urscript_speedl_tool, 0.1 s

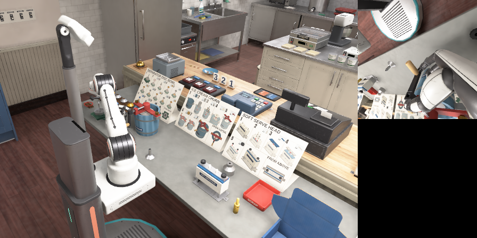R -289 979 1568, 92 5 -38, -7 100 -4, 67, tips 22 7 177, 22 127 178, 9 64 89, -15 61 79, -31 59 72. Base. Camera 1133, 2 53 85, 100 -4 0

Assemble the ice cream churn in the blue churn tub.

speedl(in_tool([0.013, 0.001, 0.004, 0.00, 0.00, 0.00]), a=5)
rq_move(158)
set_thumb([0.000, 0.000, 0.000])
set_index([0.000, 0.000, 0.000])
set_middle([0.000, 0.000, 0.000])
set_ring([0.000, 0.000, 0.000])
set_little([0.000, 0.000, 0.000])
set_base([0.000, 0.000, 0.00])
